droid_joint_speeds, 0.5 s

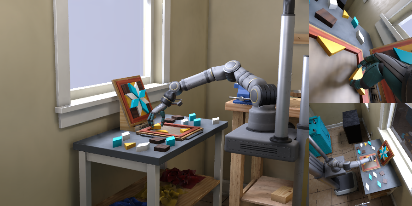R joints 43 66 58 76 -28 37 -52, 610 13 35, 5 -3 -100, 61 79 1, 39, tips 13 12 105, 18 63 105, 3 65 106. Torso joints 514. Base. Camera -437 1891 527, 49 -86 -17, -87 -49 1

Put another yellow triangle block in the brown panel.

[-0.02, 0.02, 0.00, -0.04, 0.00, 0.01, -0.01, 0.56, 0.000, -0.003, 0.000, 0.000, 0.000, 0.000, 0.000, 0.000, 0.000, 0.000, 0.000, 0.000, 0.000]
